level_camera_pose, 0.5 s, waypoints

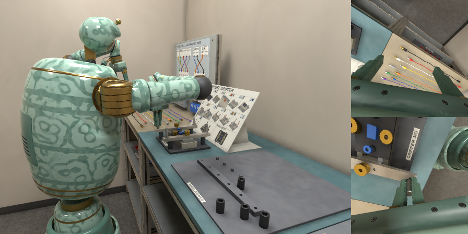R -87 294 1065, 0 100 0, -64 0 -77, 11. L -305 115 1270, 16 98 13, -65 0 76, 110. Base. Camera 388, 0 24 97, 100 0 0
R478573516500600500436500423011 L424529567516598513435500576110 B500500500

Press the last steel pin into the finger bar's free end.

R478575516500600500436500423000
